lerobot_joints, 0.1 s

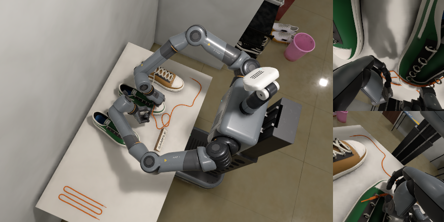R joints 100 32 -119 78 -41 73 37, 460 -21 84, 15 2 -99, -99 -8 -15, 4, tips 18 32 107, 25 61 109, 6 44 75, -13 40 67. L joints 57 40 -65 68 -79 102 -90, 446 54 79, -74 -58 -34, 2 -52 85, 0, tips 17 -39 108, 24 -51 109, 6 -44 73, -13 -40 65. Torso joints 658. Base. Camera 324 526 1452, 3 -35 -93, -92 -38 11
{"right_j1.pos": 99.8, "right_j2.pos": 31.8, "right_j3.pos": -118.9, "right_j4.pos": 78.1, "right_j5.pos": -40.7, "right_j6.pos": 73.4, "right_j7.pos": 37.0, "right_grip.pos": 4, "right_thumb_x.pos": 17.7, "right_thumb_y.pos": 31.6, "right_thumb_z.pos": 107.2, "right_index_x.pos": 25.2, "right_index_y.pos": 60.7, "right_index_z.pos": 108.6, "right_middle_x.pos": 5.6, "right_middle_y.pos": 44.1, "right_middle_z.pos": 74.6, "right_ring_x.pos": -13.1, "right_ring_y.pos": 40.3, "right_ring_z.pos": 66.7, "left_j1.pos": 56.9, "left_j2.pos": 39.8, "left_j3.pos": -65.4, "left_j4.pos": 67.6, "left_j5.pos": -78.9, "left_j6.pos": 101.6, "left_j7.pos": -89.7, "left_grip.pos": 0, "left_thumb_x.pos": 17.0, "left_thumb_y.pos": -39.4, "left_thumb_z.pos": 107.6, "left_index_x.pos": 24.2, "left_index_y.pos": -50.6, "left_index_z.pos": 108.8, "left_middle_x.pos": 5.6, "left_middle_y.pos": -44.0, "left_middle_z.pos": 73.3, "left_ring_x.pos": -13.1, "left_ring_y.pos": -40.1, "left_ring_z.pos": 65.0, "t1.pos": 657.7, "forward.pos": 0.0, "left.pos": 0.0, "turn_left.pos": 0.0}

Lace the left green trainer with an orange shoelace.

{"right_j1.pos": 97.1, "right_j2.pos": 41.5, "right_j3.pos": -115.7, "right_j4.pos": 82.9, "right_j5.pos": -40.2, "right_j6.pos": 69.9, "right_j7.pos": 29.3, "right_grip.pos": 5, "right_thumb_x.pos": 17.9, "right_thumb_y.pos": 31.7, "right_thumb_z.pos": 107.1, "right_index_x.pos": 25.4, "right_index_y.pos": 61.1, "right_index_z.pos": 108.6, "right_middle_x.pos": 5.6, "right_middle_y.pos": 44.2, "right_middle_z.pos": 74.6, "right_ring_x.pos": -13.5, "right_ring_y.pos": 40.2, "right_ring_z.pos": 66.4, "left_j1.pos": 60.0, "left_j2.pos": 43.2, "left_j3.pos": -65.9, "left_j4.pos": 79.4, "left_j5.pos": -87.7, "left_j6.pos": 95.2, "left_j7.pos": -91.4, "left_grip.pos": 0, "left_thumb_x.pos": 17.7, "left_thumb_y.pos": -41.4, "left_thumb_z.pos": 106.4, "left_index_x.pos": 24.5, "left_index_y.pos": -49.0, "left_index_z.pos": 108.1, "left_middle_x.pos": 5.6, "left_middle_y.pos": -44.0, "left_middle_z.pos": 70.4, "left_ring_x.pos": -13.1, "left_ring_y.pos": -40.6, "left_ring_z.pos": 62.6, "t1.pos": 657.6, "forward.pos": -0.1, "left.pos": 0.0, "turn_left.pos": 0.0}
